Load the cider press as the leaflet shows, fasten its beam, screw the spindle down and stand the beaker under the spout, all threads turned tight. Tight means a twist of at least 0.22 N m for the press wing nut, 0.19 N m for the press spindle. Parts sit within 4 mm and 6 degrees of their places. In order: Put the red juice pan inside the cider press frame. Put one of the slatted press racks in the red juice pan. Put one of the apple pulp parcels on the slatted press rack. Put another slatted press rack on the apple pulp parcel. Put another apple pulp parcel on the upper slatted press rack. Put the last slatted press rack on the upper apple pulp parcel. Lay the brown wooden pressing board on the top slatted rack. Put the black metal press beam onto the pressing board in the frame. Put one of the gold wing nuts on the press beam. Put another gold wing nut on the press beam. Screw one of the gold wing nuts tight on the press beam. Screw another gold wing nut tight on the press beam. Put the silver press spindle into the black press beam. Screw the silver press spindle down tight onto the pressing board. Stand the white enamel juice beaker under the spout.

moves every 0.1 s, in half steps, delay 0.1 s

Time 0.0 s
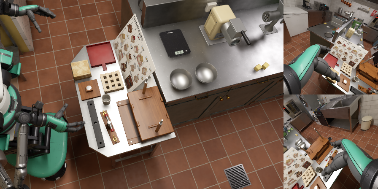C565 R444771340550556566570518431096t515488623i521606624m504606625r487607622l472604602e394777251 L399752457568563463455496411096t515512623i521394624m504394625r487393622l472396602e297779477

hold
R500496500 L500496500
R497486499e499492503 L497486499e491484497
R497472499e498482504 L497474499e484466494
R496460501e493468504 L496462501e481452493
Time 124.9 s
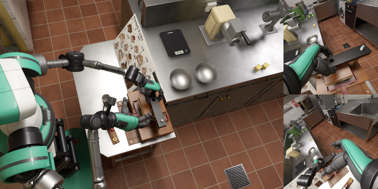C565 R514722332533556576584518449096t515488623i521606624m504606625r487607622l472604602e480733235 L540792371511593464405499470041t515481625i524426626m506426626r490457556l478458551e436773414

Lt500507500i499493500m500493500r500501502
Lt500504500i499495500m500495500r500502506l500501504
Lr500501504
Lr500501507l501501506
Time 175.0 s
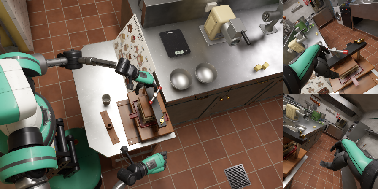C565 R543780296533589532587458527028t515517624i515577626m507543574r490540566l479539560e451743208 L530778376512597481402509484056t515503624i514406626m507457574r490460566l479461560e433773417

L511500488i500496499
L531502468
L533502445i501496500
L512502430e524494470
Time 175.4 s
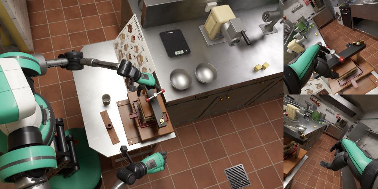C565 R543780296533589532587458528028t515517624i515577626m507543574r490540566l479539560e451743209 L533778373512597481402509484057t515503624i513404625m507457574r490460566l479461560e436772415

L477502436i502498500
L447502456
L433502489i502502501
L434502524i502505501
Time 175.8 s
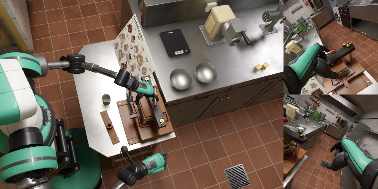C565 R543780296533589532587458527028t515517624i515577626m507543574r490540566l479539560e451743208 L528779362512597481402509484060t515503624i515398624m507457574r490460566l479461560e437773411

L457502554i501506502
L488504570i500507501
L524502563i499505501
L554502543i498502500
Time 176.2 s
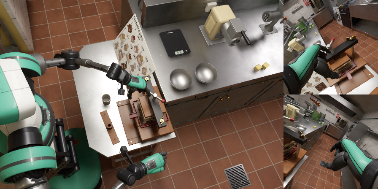C565 R543780296533589532587458527028t515517624i515577626m507543574r490540566l479539560e451743208 L522779372512597481402509484056t515502624i517406626m507457574r490460566l479461560e430776418

L567502511
L563502476i498497499
L542502447i499495499
L510502431i499494499
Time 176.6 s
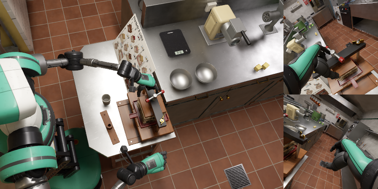C565 R543780296533589532587458527028t515517624i515577626m507543574r490540566l479539560e451743209 L533780372511597480402508484055t515503624i514409626m507457574r490460566l479461560e435773415

L476502437i500494499
L446502454
L432502487i502500500e469520525
L434502524i502504501
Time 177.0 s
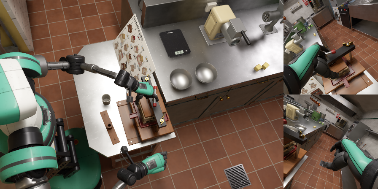C565 R543780296533589532587458527028t515517624i515577626m507543574r490540566l479539560e451743209 L528780362512597481402509484060t515503624i514399624m507457574r490460566l479461560e437775411

L456502553i501505501
L488502570i500506501
L524502563
L556502545i499501500
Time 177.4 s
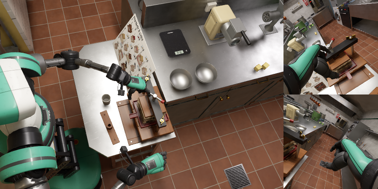C565 R543780296533589532587458527028t515517624i515577626m507543574r490540566l479539560e451743208 L521781372512597481402509484056t515503624i516405625m507457574r490460566l479461560e429777418

L567502511
L563502476i498497500
L544500450i499496500
L517502441i500495500
